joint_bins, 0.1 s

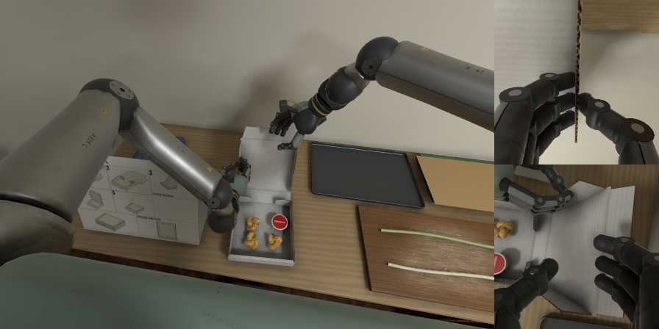R joints 90 33 -91 93 -61 14 135, 576 -25 268, 2 52 -86, 95 26 17, 36, tips 0 -28 145, 23 25 146, 0 26 146, -23 26 147. L joints 84 17 -137 117 -36 -97 78, 535 102 153, 95 -1 -31, 2 100 3, 0, tips 0 8 144, 23 -8 146, 0 -6 147, -23 -5 146. Torso joints 928. Base. Head 9 54. Camera 128 11 745, 57 9 -82, 15 -99 0

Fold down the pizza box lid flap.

128 122 130 115 125 133 136 75 128 128 128 128 128 128 128 128 128 128 128 128 128 129 128 129 128 128 128 0 128 128 128 128 128 128 128 128 128 128 128 128 127 128 128 128 128 128
